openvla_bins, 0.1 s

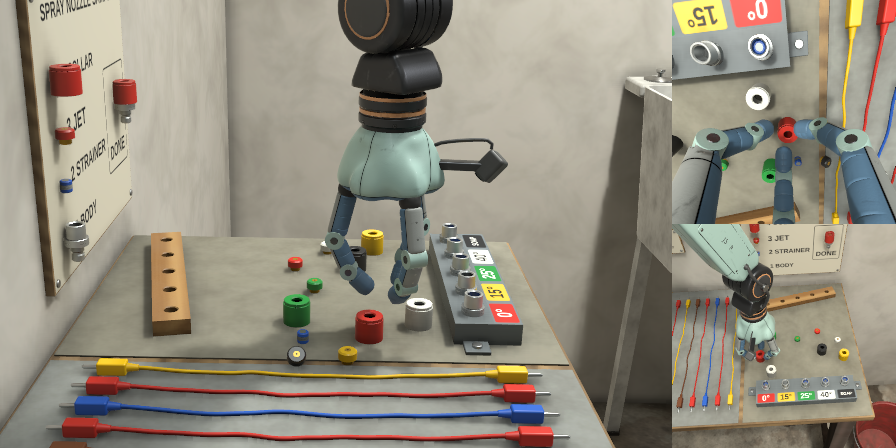R 49 53 807, -1 95 33, -59 26 -76, 24, tips 0 -20 146, 17 10 146, -18 10 146. Camera 373, 2 -94 -33

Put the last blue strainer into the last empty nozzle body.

113 132 127 128 125 127 43 128 128 128 128 128 128 128 128 128
